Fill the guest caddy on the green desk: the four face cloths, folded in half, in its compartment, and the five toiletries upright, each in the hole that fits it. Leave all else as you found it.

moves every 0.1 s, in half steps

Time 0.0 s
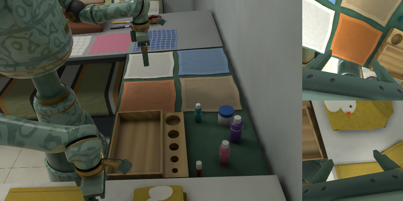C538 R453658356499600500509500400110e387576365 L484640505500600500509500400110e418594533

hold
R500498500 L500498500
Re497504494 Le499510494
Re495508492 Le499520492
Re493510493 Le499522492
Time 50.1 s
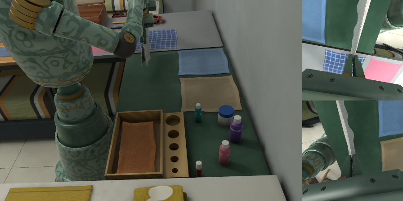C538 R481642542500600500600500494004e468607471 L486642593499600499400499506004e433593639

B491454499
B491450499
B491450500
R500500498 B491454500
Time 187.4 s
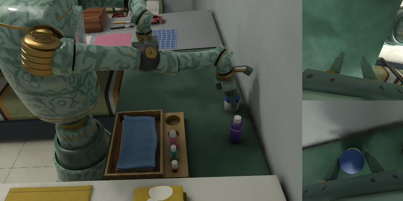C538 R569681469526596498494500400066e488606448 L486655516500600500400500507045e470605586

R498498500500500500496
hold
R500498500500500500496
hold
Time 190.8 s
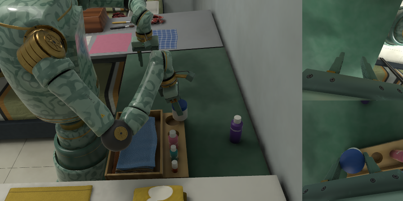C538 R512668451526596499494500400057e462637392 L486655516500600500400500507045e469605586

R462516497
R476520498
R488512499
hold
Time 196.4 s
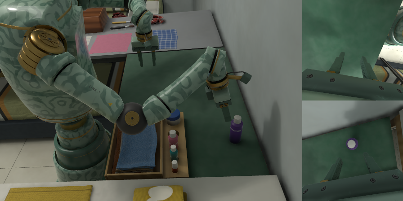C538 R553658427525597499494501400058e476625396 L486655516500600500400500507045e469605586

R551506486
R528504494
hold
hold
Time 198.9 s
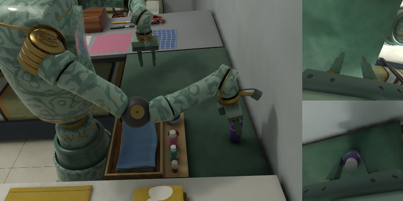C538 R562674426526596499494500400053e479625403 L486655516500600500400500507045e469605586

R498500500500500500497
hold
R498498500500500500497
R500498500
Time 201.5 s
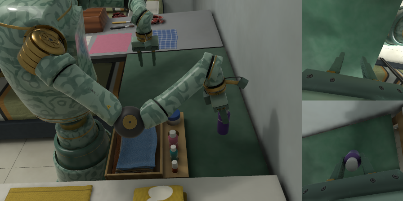C538 R548662428526597498494500400040e473628395 L486655516500600500400500507045e469605586

R440492507500500500497
R441492509502500502497
R440494507502500502497
R438496507
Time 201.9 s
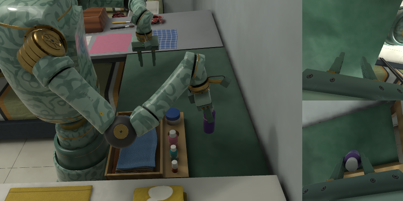C538 R538661429526596499494500400040e467630389 L486655516500600500400500507045e469605586

R436498507e472508476
R438498507
R438500505500500500497
R436502505
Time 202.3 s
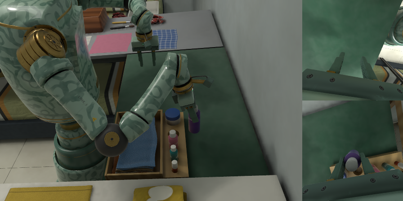C538 R523660430527596499494500400040e460632383 L486655516500600500400500507045e469605586

R436504505500500502500
R438506505
R442508505500500502497e474504480
R452512504500500500497e475508488
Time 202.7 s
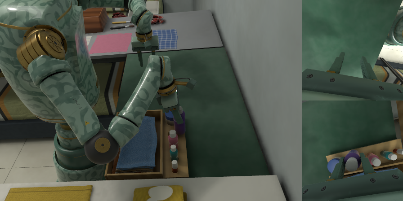C538 R512661431526597499494500400040e454632377 L486655516500600500400500507045e469605586

R466518501500500500497e477510494
R480516502500500502497
R492508501
hold
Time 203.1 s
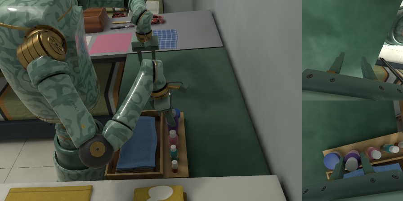C538 R506664431526597499494500400040e451633376 L486655516500600500400500507045e470605586

hold
R498498500500500500497
R498498500500500498497
R500500500500500498497
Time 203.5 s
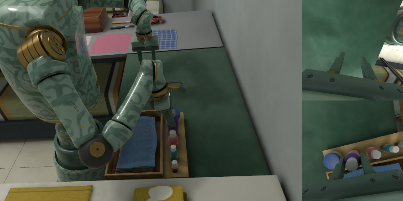C538 R506665431526597499494500400040e451633376 L486655516500600500400500507045e470605586

R500502500500500500497
R500504502
R498504502500500500497
R498504500500500500497
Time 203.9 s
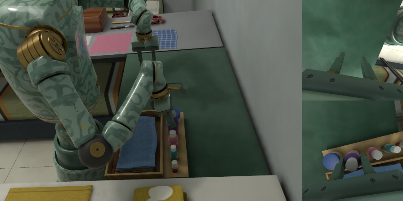C538 R506666432526597499494500400040e451634377 L486655516500600500400500507045e470605586

R500504498500500500497
R500506500500500500497
hold
R498500500500500500497
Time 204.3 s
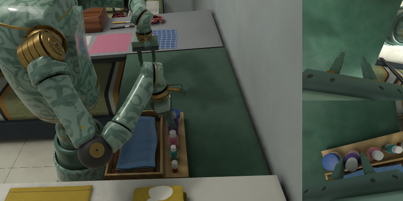C538 R506667432526597499494500400040e450634377 L486655516500600500400500507045e470605586

R500498498500500500497
R500500500500500500497
R498500500500500500497
R498500500500500500497
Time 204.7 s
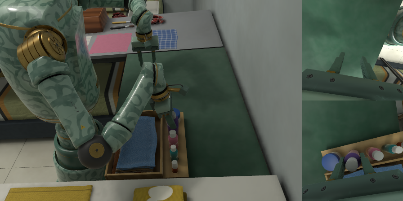C538 R506667432525597499494500400040e450634377 L486655516500600500400500507045e470605586

R500504500500500498497
R500510500500500498497
R498512500500500500500
R498512500
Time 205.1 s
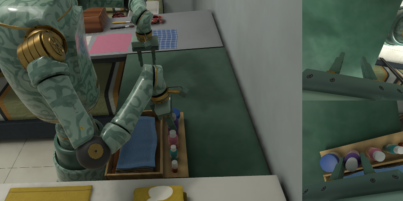C538 R506669432526597499494500400040e449635377 L486655516500600500400500507045e470605586

R500510500500500500497
R500508500500500500497
R500506500500500500497
R498504500500500500497
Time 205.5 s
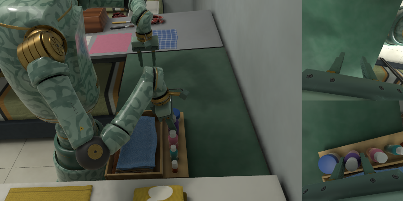C538 R506671432526597499494500400040e448636378 L486655516500600500400500507045e470605586

R498500500500500500497
R498500500
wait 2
R498500500500500500510
R498500500500500500509
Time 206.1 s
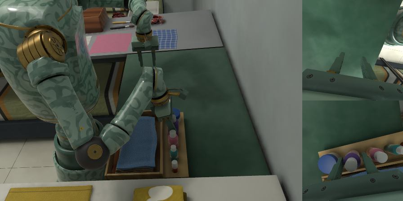C538 R506671432526597498494500400050e448636378 L486655516500600500400500507045e470605586

R500500500
hold
R500496500
R498488500
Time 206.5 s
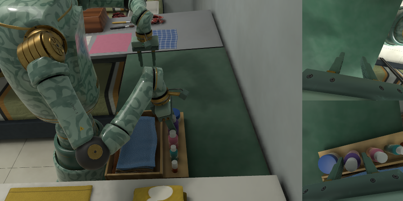C538 R506671432526597499494500400049e448636378 L486655516500600500400500507045e470605586

R498476500
R500462500
R500446500
R498432500
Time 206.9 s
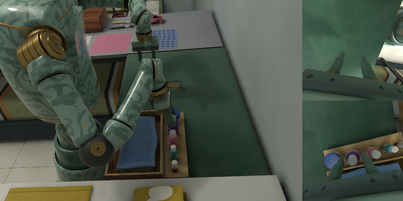C538 R506664432526596498494500400049e452632376 L486655516500600500400500507045e470605586

R498442500e529466492
R500468500e514484499
R500492500
hold
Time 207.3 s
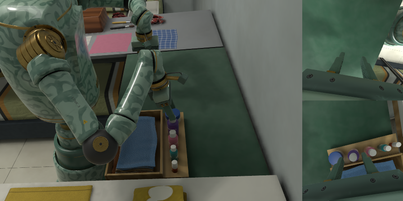C538 R506656432526597498494500400049e455628375 L486655516500600500400500507045e469605586

hold
hold
R491486489500500500505 L498498500500500500507
R484470477500500500516 L498498500500500500520
R477458460
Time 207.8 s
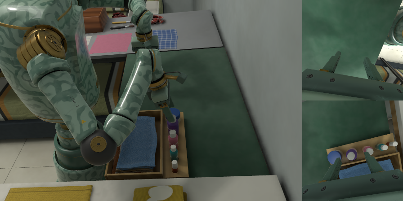C538 R504653429526597498494500400065e455625372 L486655516500600500400500507065e469605586

R472454448500500500508 L500500500500500500509
R469460438e455452446
R468472434500500500509e443456447 L500500500500500500508
R470480430e433450447
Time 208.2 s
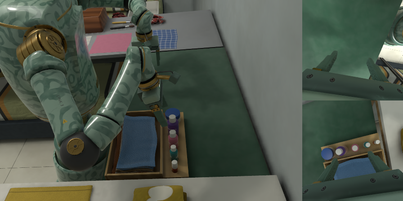C538 R498645417526596499494500400082e446615360 L486655516500600500400500507082e469605586

R472482428500500500508e426440450 L498498500500500500508
R474482432e426440458
R477486436498500500508e429464472 L498500500500500500508
R480488431e429508490
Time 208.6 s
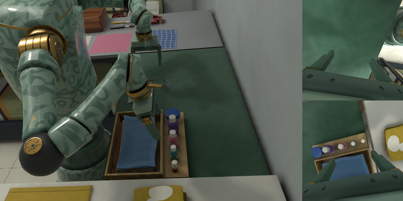C538 R493642404527596499494501400098e430604352 L486655516500600500400500507098e469605586

R479488419498500500508e426546506 L500500500500500500508
R477490412e427560516
R474494406498502502504e434556522 L500498500500500500504
R479498415
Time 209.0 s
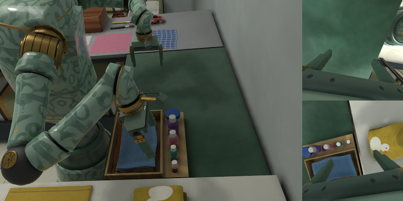C538 R489639387527596499495501400110e415615354 L486655516500600500400500507110e469605586

R485500435
R491500459
hold
R498500496
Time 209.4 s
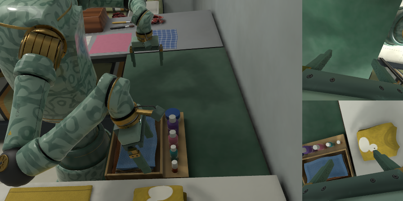C538 R486639375526597499494500400110e410618356 L486655516500600500400500506110e469605586

hold
hold
hold
hold
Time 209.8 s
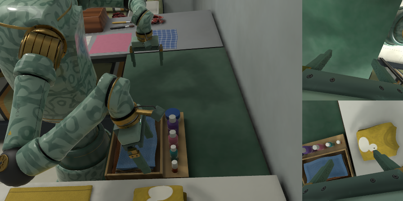C538 R486639375526597498494500400110e410618356 L486655516500600500400500507110e469605586

hold
hold
hold
hold
